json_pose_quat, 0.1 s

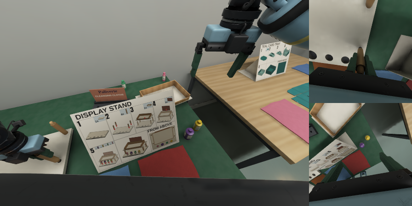R 458 -177 1194, 0 0 -100, 0 -100 0, 110. L 275 453 913, 1 -1 -100, 32 -95 1, 21. Base. Camera 161 2 1373, 67 1 -74, 2 -100 0
{"right": {"position": [0.458, -0.177, 1.194], "rotation": [0.000, -1.000, 0.000, 0.000], "gripper": 0.110}, "left": {"position": [0.275, 0.453, 0.913], "rotation": [0.004, 0.987, 0.162, 0.002], "gripper": 0.021}, "base": [0.000, 0.000, 0.000]}

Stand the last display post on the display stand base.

{"left": {"position": [0.276, 0.453, 0.908], "gripper": 0.000}}
